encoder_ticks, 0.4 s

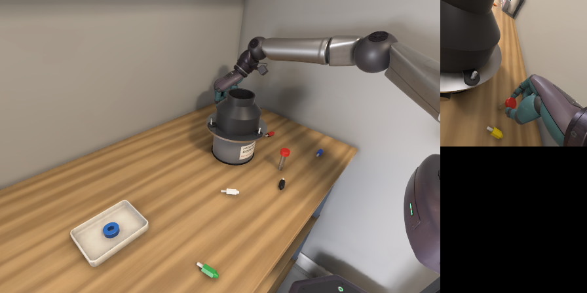R joints 39 82 62 39 -29 63 -71, 728 -155 77, 0 -2 -100, 59 81 -2, 12, tips 15 28 124, 15 64 125, 7 45 63, -10 43 56, -22 42 51. Torso joints 709. Base. Camera 311 544 483, 42 -70 -58, -82 -56 8
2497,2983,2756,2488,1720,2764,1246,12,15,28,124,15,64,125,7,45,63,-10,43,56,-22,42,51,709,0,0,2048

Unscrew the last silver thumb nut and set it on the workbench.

2496,2983,2756,2487,1720,2766,1245,23,15,18,125,15,74,126,7,44,68,-10,43,59,-22,41,52,709,0,0,2048
